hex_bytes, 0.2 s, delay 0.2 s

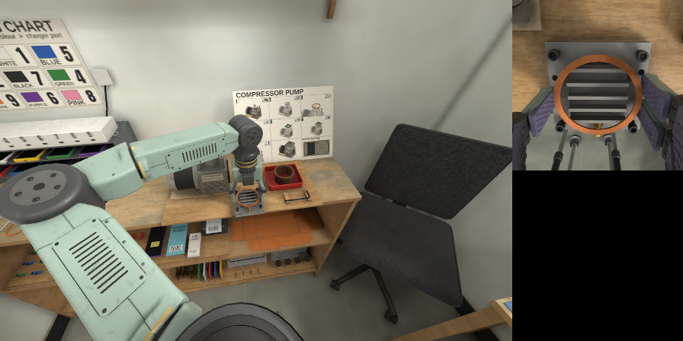R -28 501 424, 0 100 0, 99 0 16, 78. Base. Head -11 42. Camera 553, 0 67 74, 100 0 0

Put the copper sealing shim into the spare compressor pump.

7FF8017838008008006D9800800800800800
